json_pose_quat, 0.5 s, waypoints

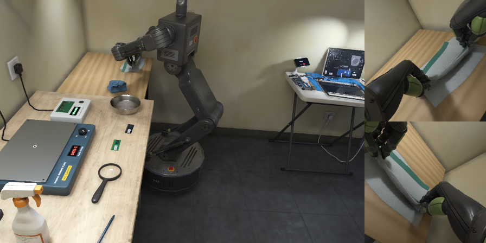R 466 -337 49, 7 -12 -99, 89 46 1, 0, tips 18 43 124, 23 55 127, 4 45 124, -12 47 122, -27 49 109. L 421 -162 49, 0 -13 -99, -100 3 0, 0, tips 14 -37 125, 20 -51 126, 4 -50 126, -13 -47 122, -27 -49 109. Base. Camera -553 1558 876, 25 -79 -56, -93 -36 10
{"right": {"position": [0.466, -0.337, 0.049], "rotation": [0.061, 0.516, 0.854, -0.032], "gripper": 0.000, "thumb": [0.018, 0.043, 0.124], "index": [0.023, 0.055, 0.127], "middle": [0.004, 0.045, 0.124], "ring": [-0.012, 0.047, 0.122], "little": [-0.027, 0.049, 0.109]}, "left": {"position": [0.421, -0.162, 0.049], "rotation": [0.044, 0.696, -0.715, 0.045], "gripper": 0.000, "thumb": [0.014, -0.037, 0.125], "index": [0.020, -0.051, 0.126], "middle": [0.004, -0.050, 0.126], "ring": [-0.013, -0.047, 0.122], "little": [-0.027, -0.049, 0.109]}, "base": [0.000, 0.000, 0.000]}

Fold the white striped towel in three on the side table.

{"right": {"position": [0.450, -0.343, 0.022], "rotation": [0.061, 0.511, 0.857, -0.034], "gripper": 0.017, "thumb": [0.015, 0.028, 0.124], "index": [0.021, 0.068, 0.126], "middle": [0.003, 0.062, 0.125], "ring": [-0.013, 0.065, 0.122], "little": [-0.028, 0.068, 0.110]}, "left": {"position": [0.406, -0.166, 0.022], "rotation": [0.042, 0.696, -0.715, 0.044], "gripper": 0.017, "thumb": [0.015, -0.027, 0.124], "index": [0.021, -0.065, 0.125], "middle": [0.004, -0.064, 0.125], "ring": [-0.013, -0.064, 0.122], "little": [-0.028, -0.069, 0.110]}}
